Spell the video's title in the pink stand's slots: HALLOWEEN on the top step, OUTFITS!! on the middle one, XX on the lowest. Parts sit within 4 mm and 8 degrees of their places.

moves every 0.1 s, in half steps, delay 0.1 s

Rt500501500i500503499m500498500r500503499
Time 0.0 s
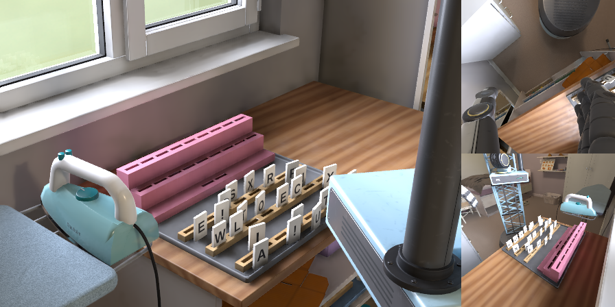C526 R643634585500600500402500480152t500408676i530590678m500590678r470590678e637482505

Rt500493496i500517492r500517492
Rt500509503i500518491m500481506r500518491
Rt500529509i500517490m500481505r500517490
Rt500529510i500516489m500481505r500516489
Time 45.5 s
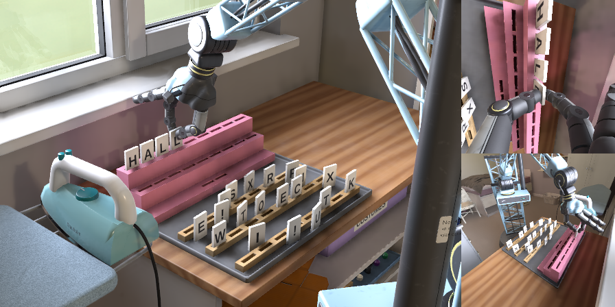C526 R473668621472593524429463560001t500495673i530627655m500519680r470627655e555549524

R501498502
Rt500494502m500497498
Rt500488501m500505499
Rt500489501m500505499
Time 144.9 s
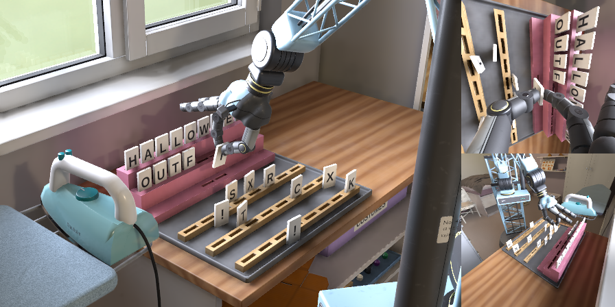C526 R500667604462589526436454562001t500492675i530627655m500516679r470627655e583534516

R464516576
R470518558
R476520536503500501500
R484516518
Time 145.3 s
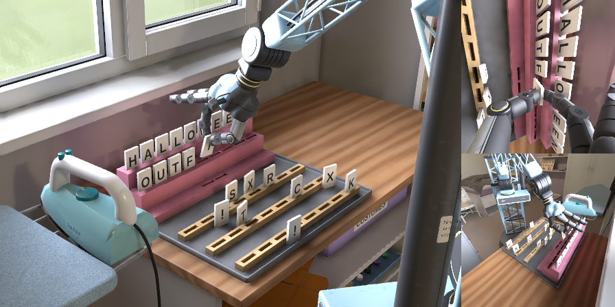C526 R493670621459587526435452559001t500492675i530627655m500516679r470627655e581544528

R494508507
hold
hold
hold
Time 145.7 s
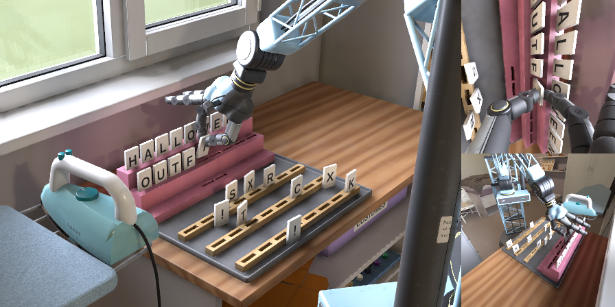C526 R490672623459587527435451558001t500492675i530627655m500516679r470627655e579547531

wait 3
R500502500497498499500
R498502501493498494500
R498504501492498492500
R497504499
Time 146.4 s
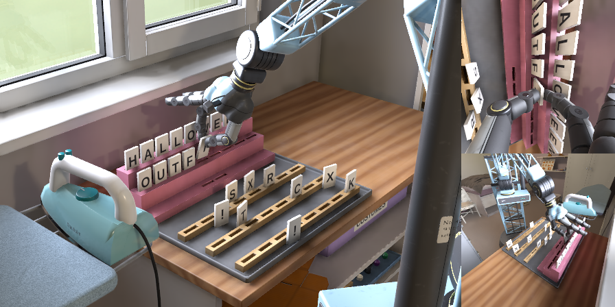C526 R491673623460588525434453559001t500492675i530627655m500516679r470627655e578547531

R499506498
R503508501
R501510502
R502508504499500498500
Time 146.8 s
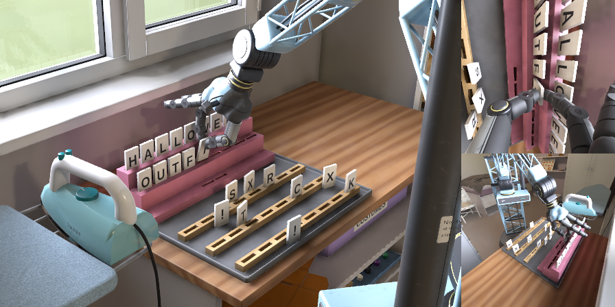C526 R490674623462589523433456559001t500492675i530627655m500516679r470627655e577548532

R500506504498500494500
R494508502498500490500
R491510499499502487500
R490508498501502487500
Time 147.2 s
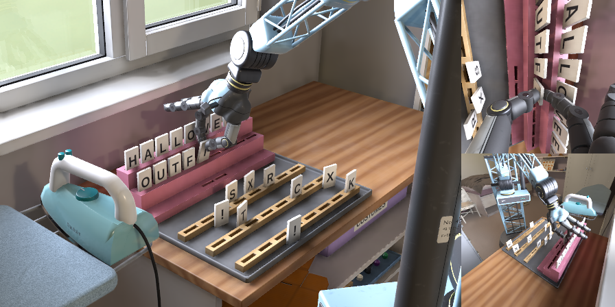C526 R490676624465591522431459560001t500492675i530627655m500516679r470627655e574550532

R492506497502502488500
R495506498501500493500
hold
hold
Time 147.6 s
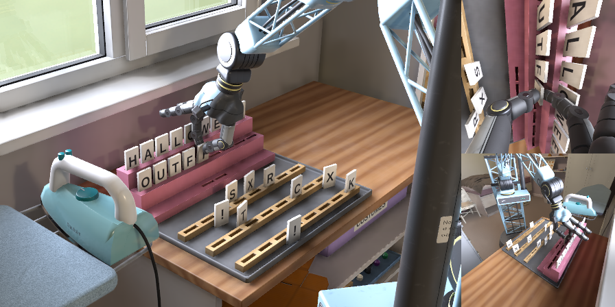C526 R488677623472593523429463560001t500492674i530627655m500516679r470627655e566550530

hold
Rt500488501m500503500
Rt500490500m500504500
Rt500491499m500506500
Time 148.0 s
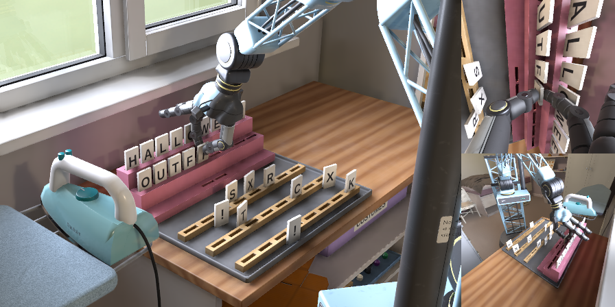C526 R488677623472593523429463560006t500488674i530627655m500518679r470627655e566550530

Rt500493500m500504500
Rt500497501m500501500
Rm500498500
Rt500501501m500496500
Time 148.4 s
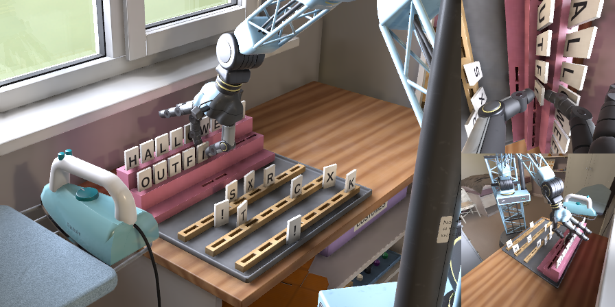C526 R488677623472593523429464560017t500480675i530627655m500521679r470627655e566550530

Rm500497500
Rt500500501m500500499
hold
Rm500502499
Rm500501500
R502496499
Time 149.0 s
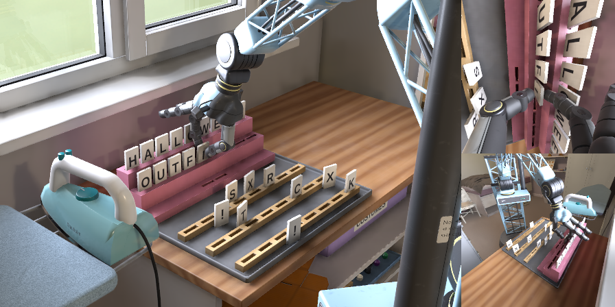C526 R488677623472593523429464560016t500481676i530627655m500520678r470627655e566550530

R502486499
R503474497t500499500
R512468476
R524472449499498498500
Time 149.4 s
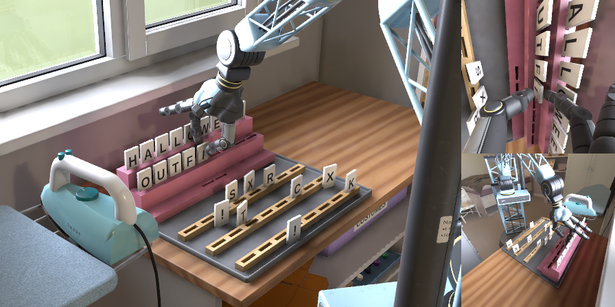C526 R489675623472593523429463560017t500480676i530627655m500520678r470627655e567549529

R535484423499492498500
R541496411499488498500
R546508407497486497500
R547512405497484497500
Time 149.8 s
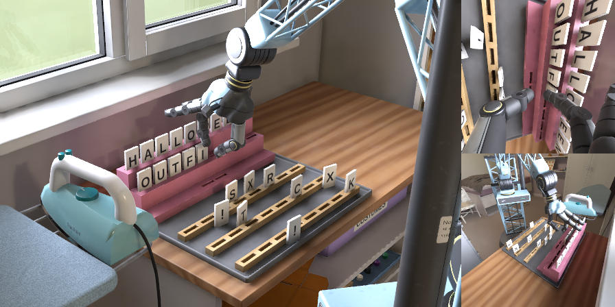C526 R495672609471593522426464557017t500480676i530627655m500520678r470627655e573540521

R545516405497482497500
R545520405497482497500
R541522411497486497500
R538524419498490496500
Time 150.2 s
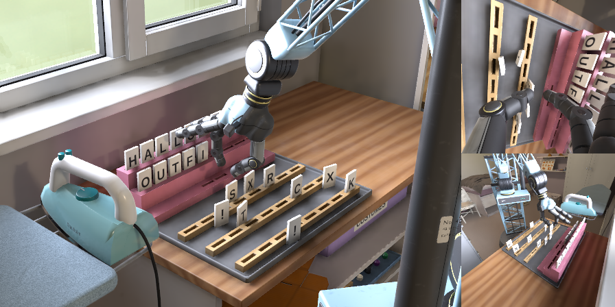C526 R504675590471594518419466548017t500480676i530627655m500520678r470627655e581532513

R531524433
R524524449497498499500
R516522470
R508518484
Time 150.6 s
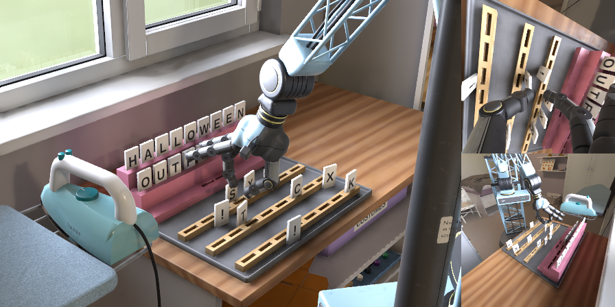C526 R511680576471594516417467545017t500480676i530627655m500520678r470627655e584529509

R501510493
R501504497
hold
hold
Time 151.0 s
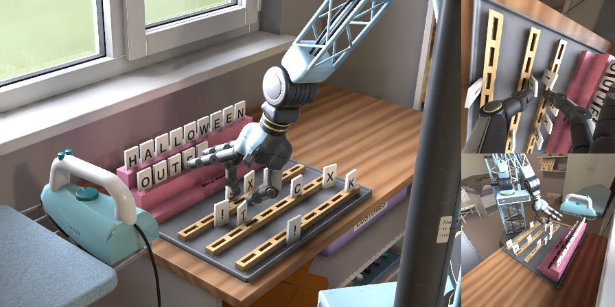C526 R512682573471595515417468545017t500480676i530627655m500520678r470627655e584529509

hold
R500510500
R500520500
R500530500
R500530500
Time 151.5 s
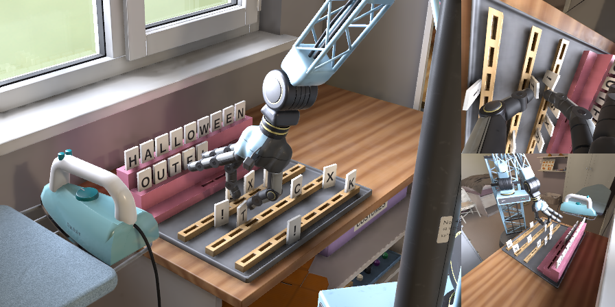C526 R512685574471595515417468545017t500480676i530627655m500520678r470627655e583530510

R502526499501502502500
R503516501
R503508501
hold
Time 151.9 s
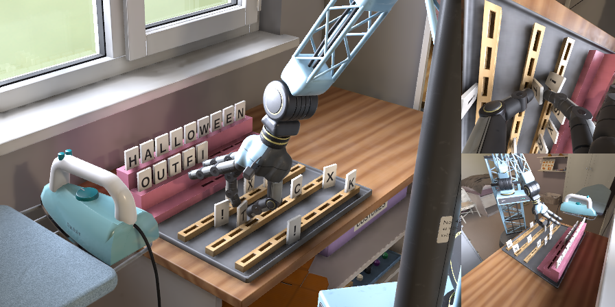C526 R512689574471594516417467545017t500480676i530627655m500520678r470627655e582532514

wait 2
Rt500512497m500493499
hold
Rt500510498m500493499
Rt500506499m500493499
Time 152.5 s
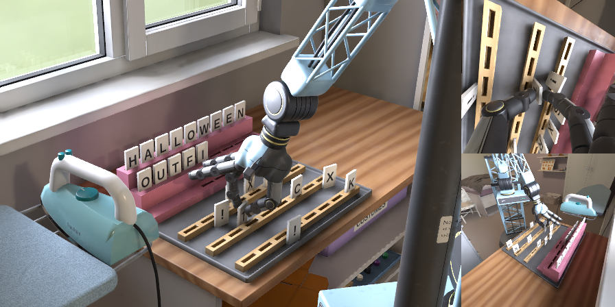C526 R512690574471594516417467545006t500487675i530627655m500516677r470627655e582532514

Rt500507499m500493500
Rt500509497
Rt500511496m500492498
Rt500511496
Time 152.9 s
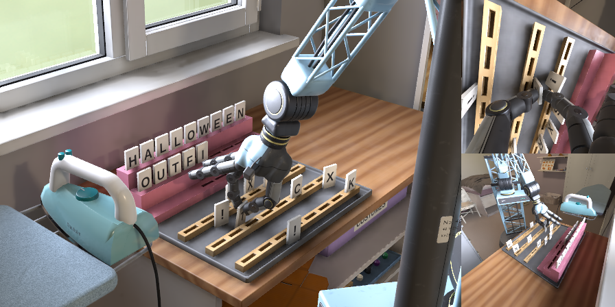C526 R512689574471594516417467545002t500490675i530627655m500516679r470627655e582532514

hold
Rt500509495m500490497
hold
hold
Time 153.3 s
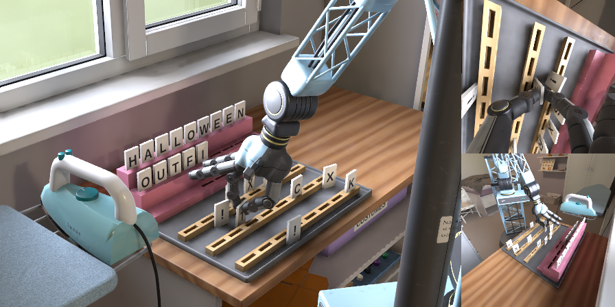C526 R512690574471594516417467545002t500492675i530627655m500517680r470627655e582532514

R500482500
R499462503
R495440519
R492430542501502502500
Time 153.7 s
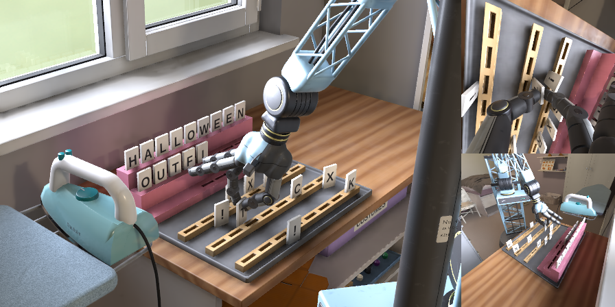C526 R512686574471594516417467545001t500493674i530627655m500517680r470627655e583531512

R487436573500508506500
R485450595501512508500
R483466609503514512500
R480476612504514514500
